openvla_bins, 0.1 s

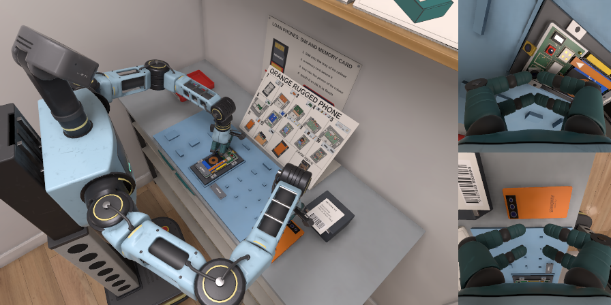R 159 205 848, -1 63 78, -79 48 -39, 22, tips 19 -19 109, 19 19 109, -19 19 109, -19 -20 109. L -29 -14 1127, -4 62 79, -36 72 -59, 6, tips 19 11 109, 19 -11 109, -19 -7 108, -19 6 108. Base. Camera 900, 1 -63 -78

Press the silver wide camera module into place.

128 128 128 128 128 128 51 128 128 128 128 128 128 128 128 128 128 128 128 128 127 127 128 128 128 0 128 128 128 128 128 128 128 128 128 128 128 128 128 128 128
